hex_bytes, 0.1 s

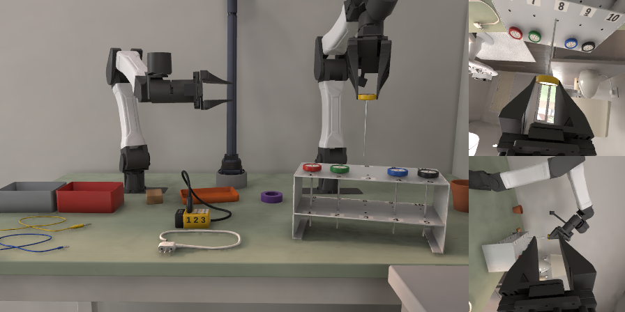R -15 42 1109, 100 -1 9, -2 -99 11, 40. L 293 42 941, -21 73 -65, 95 -1 -31, 38. Camera 352, 0 19 98, 100 0 0

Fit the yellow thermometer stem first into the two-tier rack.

8008008008008008007627ED8138198007E87FC9F1
